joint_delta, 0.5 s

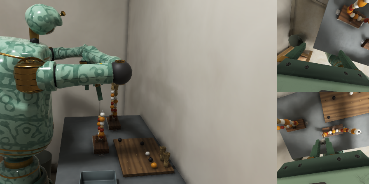R joints 103 12 -83 118 128 -123 155, 380 1 237, 19 -2 -98, -12 -99 -1, 19. L joints 81 80 -63 133 135 -121 95, 360 333 215, 0 -1 -100, 1 -100 1, 110. Torso joints 275. Base. Camera 123 -1173 583, 35 90 -25, 94 -35 6

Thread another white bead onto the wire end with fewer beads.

R485500491502478506498481 B500500500
